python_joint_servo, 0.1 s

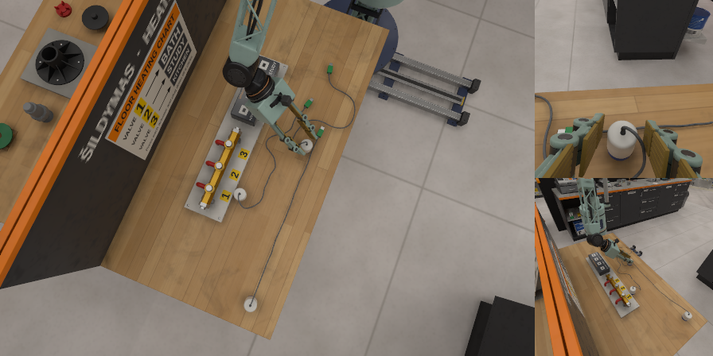R joints 20 58 98 65 53 31, 851 -38 68, 19 71 -68, 97 -26 0, 56. Torso joints 155. Camera 1163 -46 1119, -14 -6 -99, -38 93 0
arm.servo_j([0.350, 1.010, 1.712, 1.136, 0.932, 0.532])
arm.gripper.move(0.056)
torso.move(0.155)

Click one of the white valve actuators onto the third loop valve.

arm.servo_j([0.350, 1.034, 1.710, 1.157, 0.915, 0.504])
